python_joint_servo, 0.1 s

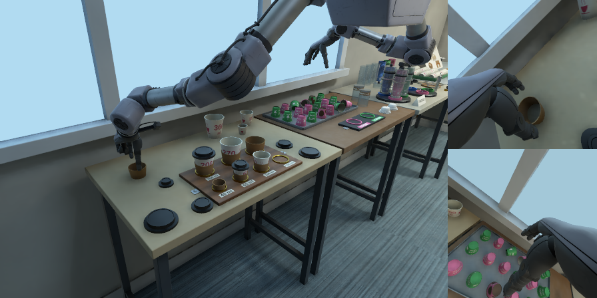R joints -14 43 135 26 -78 30, 403 -361 279, 0 0 -100, 100 0 0, 96, tips 15 -12 123, 26 105 124, 5 106 125, -16 106 122, -40 102 103. L joints 6 43 62 73 -47 -48, 436 583 59, 0 -1 -100, -97 26 0, 81, tips 15 1 124, 25 -94 126, 5 -94 125, -11 -40 66, -27 -38 59. Torso joints 603. Base. Camera -409 902 514, 69 -58 -44, -64 -77 0
right.servo_j([-0.244, 0.742, 2.362, 0.452, -1.356, 0.516])
right.gripper.move(0.096)
right.move_thumb(0.015, -0.012, 0.123)
right.move_index(0.026, 0.105, 0.124)
right.move_middle(0.005, 0.106, 0.125)
right.move_ring(-0.016, 0.106, 0.122)
right.move_little(-0.040, 0.102, 0.103)
left.servo_j([0.096, 0.758, 1.090, 1.269, -0.824, -0.836])
left.gripper.move(0.081)
left.move_thumb(0.015, 0.001, 0.124)
left.move_index(0.025, -0.094, 0.126)
left.move_middle(0.005, -0.094, 0.125)
left.move_ring(-0.011, -0.040, 0.066)
left.move_little(-0.027, -0.038, 0.059)
torso.move(0.603)
base.move(0.000, 0.000, 0.000)

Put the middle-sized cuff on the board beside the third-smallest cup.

right.servo_j([-0.245, 0.745, 2.361, 0.453, -1.354, 0.518])
left.servo_j([0.120, 0.739, 1.040, 1.275, -0.820, -0.880])
left.gripper.move(0.077)
left.move_thumb(0.015, -0.002, 0.124)
left.move_index(0.025, -0.091, 0.126)
left.move_middle(0.005, -0.091, 0.125)
